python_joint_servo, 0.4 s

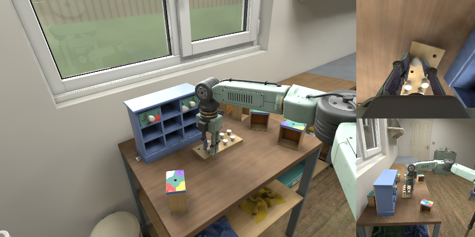R joints 54 102 -98 72 104 -87 -89, 816 -193 41, 0 0 -100, 96 27 0, 30. Torso joints 572. Base. Camera 321 188 528, 78 -40 -48, -50 -86 -10
arm.servo_j([0.943, 1.778, -1.702, 1.259, 1.812, -1.511, -1.547])
arm.gripper.move(0.030)
torso.move(0.572)
base.move(0.000, 0.000, 0.000)

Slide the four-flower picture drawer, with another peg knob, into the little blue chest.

arm.servo_j([0.944, 1.774, -1.704, 1.262, 1.807, -1.506, -1.545])
arm.gripper.move(0.000)
